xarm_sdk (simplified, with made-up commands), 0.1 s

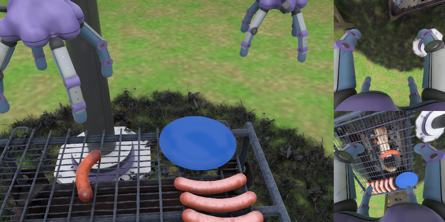R 487 -554 1025, 0 0 -100, 42 91 0, 180, tips 0 -100 179, 100 0 179, 0 100 179, -100 0 179. L 736 31 925, 0 0 -100, -43 -90 0, 195, tips 0 110 179, 110 0 179, 0 -110 179, -110 0 179. Camera 922 -891 1377, -39 67 -63, 86 51 0
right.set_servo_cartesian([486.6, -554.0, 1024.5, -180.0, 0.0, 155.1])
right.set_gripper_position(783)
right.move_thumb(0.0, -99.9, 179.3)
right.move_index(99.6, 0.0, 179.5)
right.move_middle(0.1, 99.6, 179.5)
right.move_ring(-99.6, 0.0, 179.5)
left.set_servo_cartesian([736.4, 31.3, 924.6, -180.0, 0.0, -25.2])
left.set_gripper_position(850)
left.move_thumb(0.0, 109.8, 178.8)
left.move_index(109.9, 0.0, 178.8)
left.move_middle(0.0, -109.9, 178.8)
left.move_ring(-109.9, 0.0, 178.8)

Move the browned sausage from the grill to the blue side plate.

right.set_servo_cartesian([487.5, -553.4, 999.5, -180.0, 0.0, 157.1])
right.set_gripper_position(729)
right.move_thumb(0.0, -93.9, 178.3)
right.move_index(89.6, 0.0, 178.5)
right.move_middle(0.1, 89.6, 178.5)
right.move_ring(-89.6, 0.0, 178.5)
left.set_servo_cartesian([736.4, 31.3, 924.7, -180.0, 0.0, -25.2])
